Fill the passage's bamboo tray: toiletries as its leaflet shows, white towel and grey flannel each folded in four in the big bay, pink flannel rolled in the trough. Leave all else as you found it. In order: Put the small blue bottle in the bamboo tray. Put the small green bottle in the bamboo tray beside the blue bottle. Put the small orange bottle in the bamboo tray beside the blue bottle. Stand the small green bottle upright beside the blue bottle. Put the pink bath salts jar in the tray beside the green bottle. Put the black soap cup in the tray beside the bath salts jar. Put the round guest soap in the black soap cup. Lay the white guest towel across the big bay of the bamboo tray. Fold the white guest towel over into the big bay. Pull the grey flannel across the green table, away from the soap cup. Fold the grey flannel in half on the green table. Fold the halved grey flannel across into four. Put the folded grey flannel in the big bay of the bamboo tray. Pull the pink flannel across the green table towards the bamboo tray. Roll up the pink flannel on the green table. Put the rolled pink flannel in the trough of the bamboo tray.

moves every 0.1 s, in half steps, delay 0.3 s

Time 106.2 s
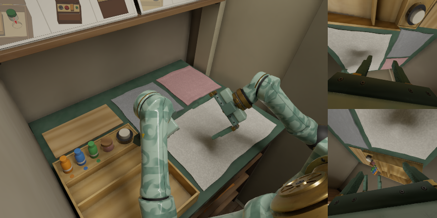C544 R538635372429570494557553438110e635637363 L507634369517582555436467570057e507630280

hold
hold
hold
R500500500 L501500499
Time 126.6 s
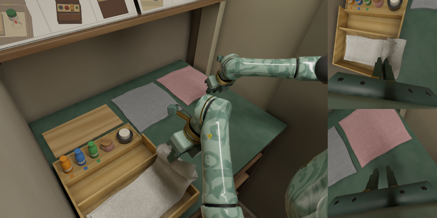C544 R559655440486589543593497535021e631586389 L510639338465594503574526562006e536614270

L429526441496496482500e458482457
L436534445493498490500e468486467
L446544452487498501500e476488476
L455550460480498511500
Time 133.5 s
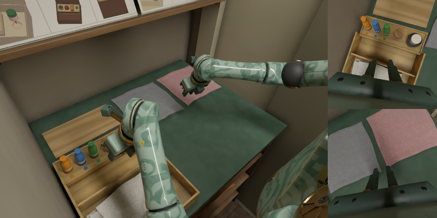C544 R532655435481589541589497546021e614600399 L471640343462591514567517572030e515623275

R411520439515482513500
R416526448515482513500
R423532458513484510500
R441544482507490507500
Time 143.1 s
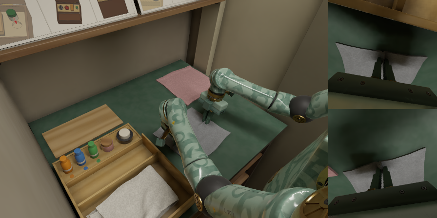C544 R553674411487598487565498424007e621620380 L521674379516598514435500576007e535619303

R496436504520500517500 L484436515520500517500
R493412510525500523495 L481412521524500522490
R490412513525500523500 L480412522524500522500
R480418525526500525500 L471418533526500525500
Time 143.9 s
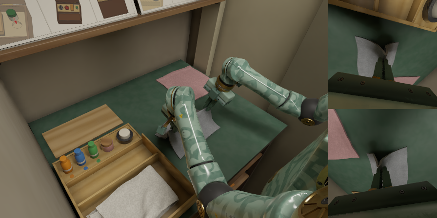C544 R550655414468595507562526426004e630622379 L516655385498594533438473574004e536621300

R510532487494500494500 L510532487494500494500
R532542461487500490500 L533542462486500488500
R543534447486500488500 L545534448486500488500
R549530444486500488500 L548532443486500488500
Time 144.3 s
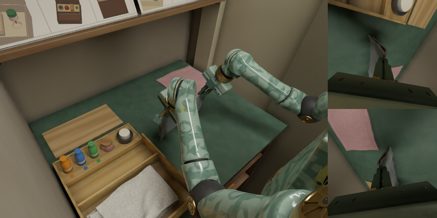C544 R544646422457588521558544432004e629621381 L509646393486588546442455568004e531620300

R548534446485500487500 L546536444485500487500
R545542448483500486500e522514474 L543542447483500486500e515514472
R542548451482500484500 L542548451483500486500e503512475
R536552457482500484500 L535552455480500486500
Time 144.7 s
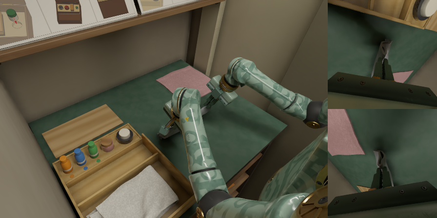C544 R551653414463592514561535428004e635624377 L516653385492592539439465571004e537624295

R532552461480500483500 L532552461478500483500
R527550468478500480500 L527552468478500480500e500498503
R523546472478500480500 L525548474479500481500e484496504
R513528482486500488500 L513528482486500488500e484496504
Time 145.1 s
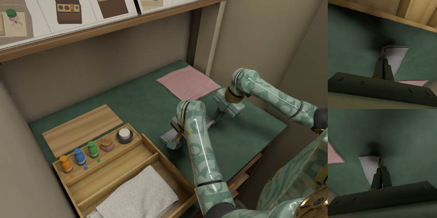C544 R561664402474596501564518425004e639627372 L526664373502596526436481575004e540627290

R506510492
hold
hold
R500502500499500499520 L499502499499500499520
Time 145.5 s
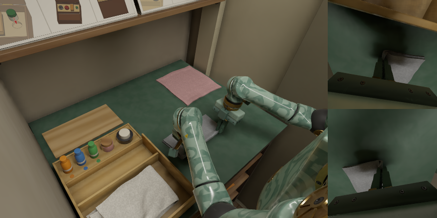C544 R565672397485598488565500424004e638627371 L531673368514598513435499576004e539626290

hold
R500500500
hold
R500496500 L499494501
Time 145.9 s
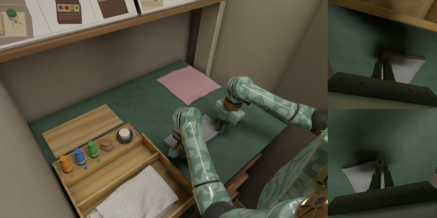C544 R565673396485598488565500424024e638627371 L531673367515598512435500576021e538626291

R500474500 L494468497506500497500
R497452500500498500500 L489442494510502493500
R489446494501490499500 L479436490509512497500
R480454488504480499500 L465444489506526503500
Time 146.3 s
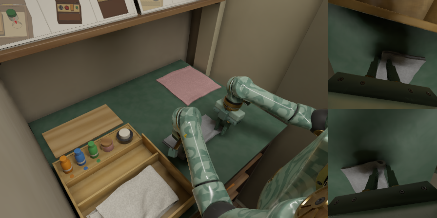C544 R565672396486598487565499424024e638627371 L531672368515598513435500576024e538626291

R468472484506466497500 L451460489501540513500
R458484479507454496500e453492509 L441472488498550518500
R454492478510450496500e448492503 L435478488495556521500
R454494475510450496500e452492502 L435478488495556521500
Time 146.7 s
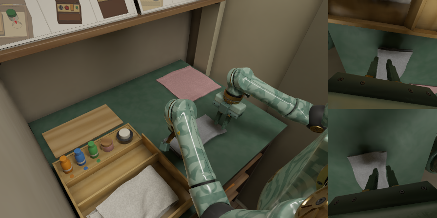C544 R563662395487598488572501431024e635625374 L525660366517597516445495584024e537626290

R452494477509448497500e450488503 L435478488497556523500
R452494477509448497500e450488501 L434478489497556523500
R452492477510450499500 L435478490497554520500
R451494475511448497500 L434476489497554520500
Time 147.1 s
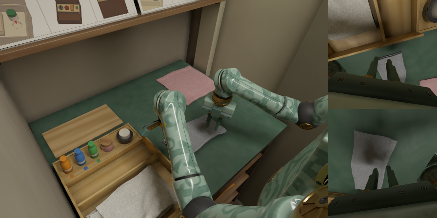C544 R553661390494599491592502462024e625623376 L512655363507599509484492598024e527623292

R451494475510448496500 L434476489497554523500
R451492475509448497500 L435478490497554523500
R448492475510446499500 L435476493498556521500
R448494475511446497500 L435476493498556521500
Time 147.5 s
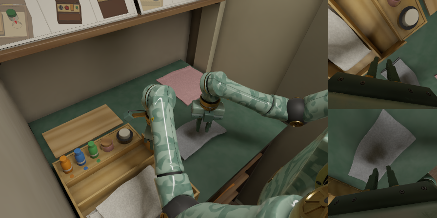C544 R542659385499600497600501500024e614620376 L497650361495600507526495596024e516619291

R448494475511446497500 L434476492497556523500
R449496476509448497500 L439478492497552520500
R454508478509454497500 L462486495498532513500
R461524480507464499500 L487494498
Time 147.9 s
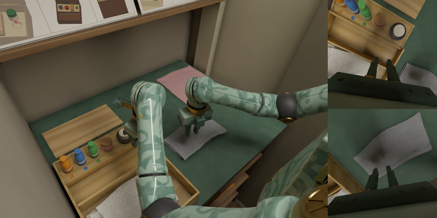C544 R531658380501600505592497538024e604615375 L483645359482598510562504578024e505615287

R472548483504480501500
R483558488 L501498499500500500500
R493542493
R500516497499500501500
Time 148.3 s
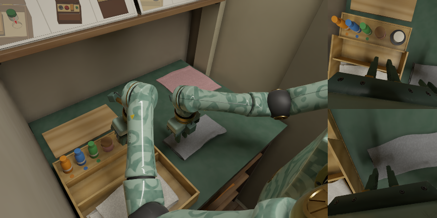C544 R522662376501599511576492564024e595610373 L476643359476596513576510565024e499612284

R501502499
hold
R500502500500500500528
R496516501
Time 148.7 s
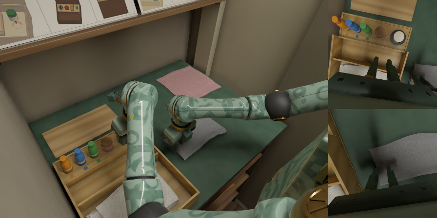C544 R521669374501599511575493565024e593610371 L476643358476596513576510565024e499612283

R489530503
R491526503
R496512501
R500506500
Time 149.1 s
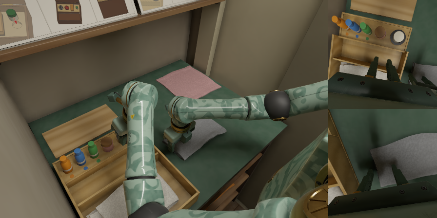C544 R520671375501599510575493565052e592610371 L477643359476596513576510565024e499612283

R500506500
hold
hold
R518504513499500501460
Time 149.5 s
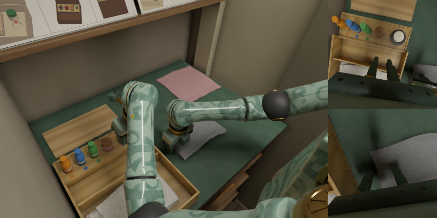C544 R519674375501599510575493565052e590609370 L477643358476596513576510565024e499612283

R532504525499500501460
R526506522500502500460 L501500501
R508506506500500500492
R504508501500500500495
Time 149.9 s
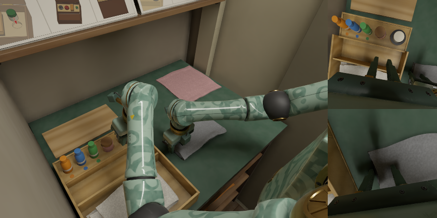C544 R521674377501599511575492565032e592609371 L476643358477596513576510565024e499612283

R504508501500500500495
R504508501500500500495
R503508500
hold
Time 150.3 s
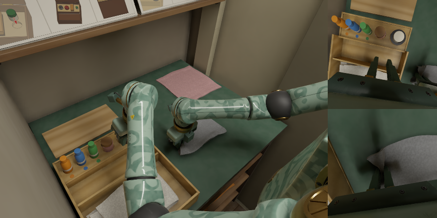C544 R523674378500599511575493565010e595611373 L477643358477596513576510565024e499612284

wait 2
R510476507510502496500
R521448516521502493500
R533436526521500493500
R545442535516500493500
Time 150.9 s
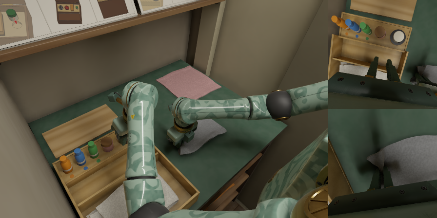C544 R523674378500599511575493565008e595611373 L477643359476596513576510565024e499612284

R556454546510500496500
R561468552
R564478555
R567486555
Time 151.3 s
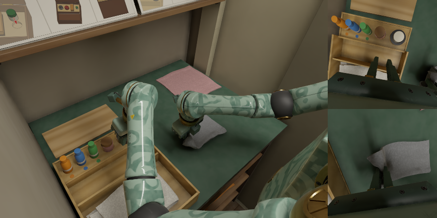C544 R529663383504597524575482564007e599613376 L477643359477596513576510565024e499612284

R567498555
R566508553
R563520551500502497500
R557528548
